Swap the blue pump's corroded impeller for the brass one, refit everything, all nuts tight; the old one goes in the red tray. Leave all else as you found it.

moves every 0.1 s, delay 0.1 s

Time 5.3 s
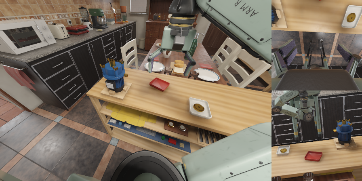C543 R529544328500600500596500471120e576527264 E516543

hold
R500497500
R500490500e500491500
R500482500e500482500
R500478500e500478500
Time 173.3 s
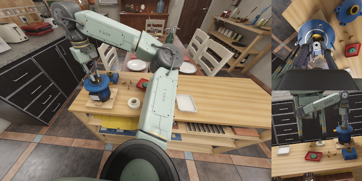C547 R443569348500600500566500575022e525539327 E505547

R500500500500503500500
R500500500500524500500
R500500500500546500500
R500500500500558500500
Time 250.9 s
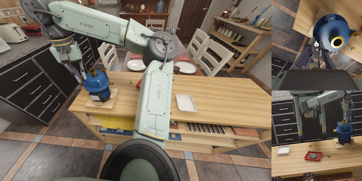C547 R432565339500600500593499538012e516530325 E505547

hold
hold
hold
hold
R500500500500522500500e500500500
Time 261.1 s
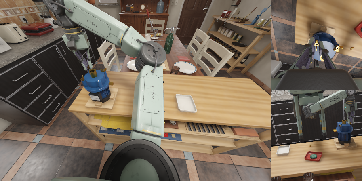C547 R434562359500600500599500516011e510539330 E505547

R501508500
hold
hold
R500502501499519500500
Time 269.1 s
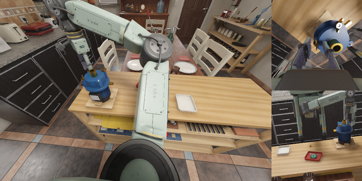C547 R434564359500600500563500423036e513532326 E505547

R500500500500500500464
hold
hold
hold
hold
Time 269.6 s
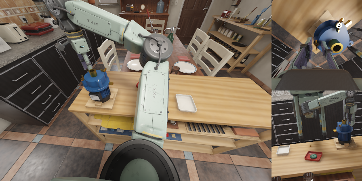C547 R434564359500600500563500423020e513532326 E505547

hold
hold
hold
hold
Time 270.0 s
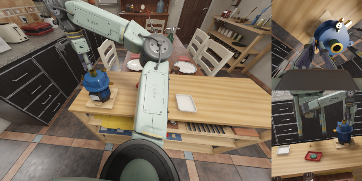C547 R434564359500600500563500423012e513532326 E505547

hold
hold
hold
R500500500500520500500
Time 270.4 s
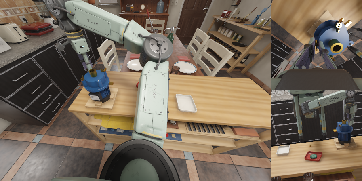C547 R434564359500600500563500423011e513532326 E505547

R500500500500541500500
R500500500500550500500e500496498
R500500500500551500500
R500500500500550500500e499501501
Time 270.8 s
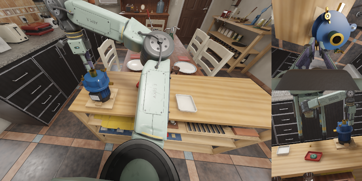C547 R434565359500600500513500401011e514530325 E505547

R500500501500551500500e499502502
R500500501500551500500e499499500
R500500501500550500500e499500501
R500500501500550500500
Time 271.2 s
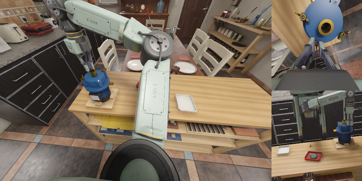C547 R434565359500600500436500423011e514530325 E505547

R500500501500551500500e499502501
R500500501500551500500
R500500501500551499500e499501501
R500500501500551499500e499501501
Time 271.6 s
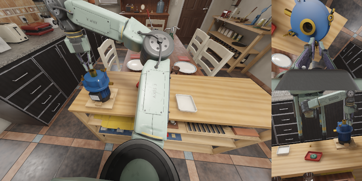C547 R434565359500600500401500486011e513530325 E505547

R500500501500550500500e500499499
R501500501500545500500e500502501
R501500501500539500500
R501500501500538499500e500498499
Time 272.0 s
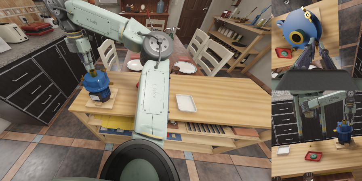C547 R434565359499600500410500543011e513530325 E505547

R500500500500534499500e499503502
R500500500500522499500
hold
hold
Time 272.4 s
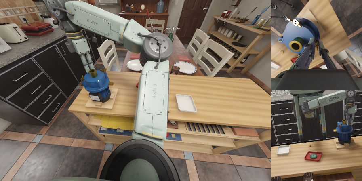C547 R434565359500600500432500573011e513531326 E505547

hold
R500500500500502500515
hold
hold
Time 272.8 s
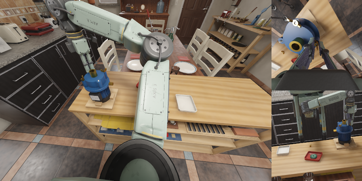C547 R434565359499600500433500574018e513531326 E505547

R500500500
hold
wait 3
R500487500e495498499
R502475500
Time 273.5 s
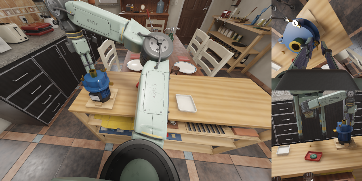C547 R434565359500600500433500575026e513530326 E505547

R509468497500499500500
R520470494500498499500
R538485490500496499500
R553503486500495500500
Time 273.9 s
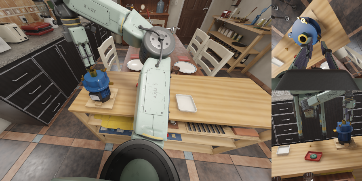C547 R440552357500600500432500573026e518526322 E505547

R560512484500494500500e560513487
R560516483499494500500
R556525484499494500500
R552535486499494500500
